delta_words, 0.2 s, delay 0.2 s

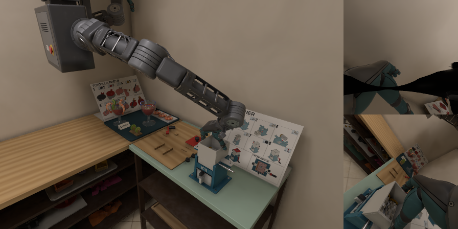R 184 486 752, 23 95 24, -70 -1 71, 96, tips 15 -14 122, 21 101 126, 4 103 126, -12 101 122. L -339 -83 1668, 0 100 0, -77 0 -63, 96, tips 15 12 123, 21 -106 124, 4 -106 125, -13 -107 122. Base. Camera 1551, 0 42 91, 100 0 0

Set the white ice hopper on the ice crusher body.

R left 7 up 34 near 8 tipaway 0t500500500i500504499m500502500r500506500 L right 0 B500500500
